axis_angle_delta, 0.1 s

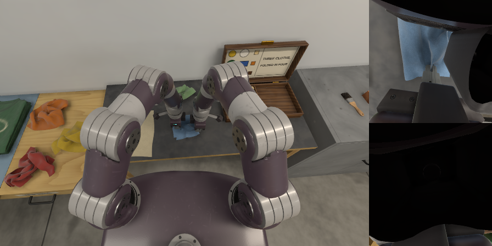R 438 -71 21, 1 2 -100, 100 0 1, 6. L 452 38 21, 1 -3 -100, -100 0 -1, 3. Base. Head 0 60. Camera 10 0 830, 50 0 -87, 0 -100 0

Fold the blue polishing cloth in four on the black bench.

right position: 0.0 0.1 0.0; rotation: 0.88 0.21 0.43 0.2; gripper: 0.7
left position: 0.0 0.0 0.0; rotation: -0.09 0.99 0.14 0.1; gripper: 0.1
base: 0.0 0.0 0.0
